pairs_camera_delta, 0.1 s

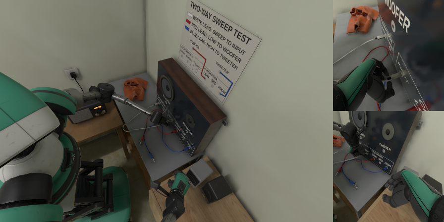R 29 329 749, -28 29 91, 67 -62 41, 19, tips 15 30 124, 21 64 125, 4 64 125, -12 65 122, -28 67 109. L -6 88 1072, 48 57 67, 49 46 -74, 8, tips 17 -31 106, 18 -63 108, 6 -44 71, -10 -40 64, -22 -40 58. Base. Camera 948, 8 -61 -79

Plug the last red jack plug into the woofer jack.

R: position x=-1 y=+0 z=+0 thumb thumb_x=+0 thumb_y=-1 thumb_z=+0 index index_x=+0 index_y=+0 index_z=+0 middle middle_x=+0 middle_y=-1 middle_z=+0 ring ring_x=+0 ring_y=+1 ring_z=+0 little little_x=+0 little_y=+0 little_z=+0 | L: position x=-8 y=-7 z=-12 rotation rx=-0.1 ry=+1.1 rz=+2.3 grip=+2 thumb thumb_x=+0 thumb_y=+1 thumb_z=+0 index index_x=-1 index_y=-1 index_z=+0 middle middle_x=+0 middle_y=+1 middle_z=+3 ring ring_x=+0 ring_y=+0 ring_z=+2 little little_x=+0 little_y=+0 little_z=+1 | base forward=+0 left=+0 turn_left=+0.0
